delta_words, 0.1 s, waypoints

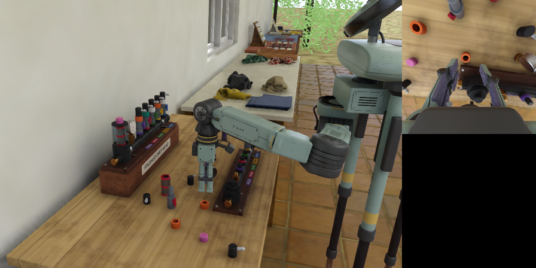R 29 568 1018, 1 100 0, 12 0 99, 46. Base. Camera 1459, 1 36 93, 100 -2 0

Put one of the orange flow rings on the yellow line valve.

R left 5 down 7 near 8 ccw 1 B500500500
